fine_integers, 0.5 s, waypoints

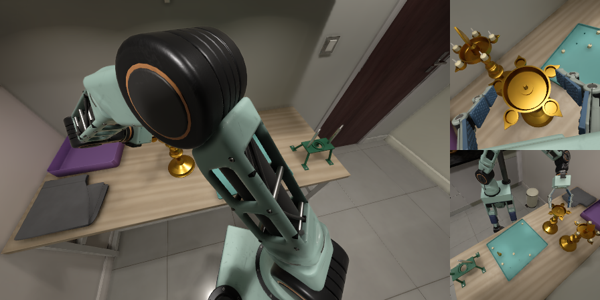R 379 485 1072, 74 -11 -66, -16 -99 -1, 115. Base. Camera -6 151 1504, 61 13 -78, 21 -98 0
37881,48535,107238,27982,-2243,12717,11492,0,0,0

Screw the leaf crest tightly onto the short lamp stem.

42601,35670,107619,25942,-9702,9057,11492,-2,-3,0
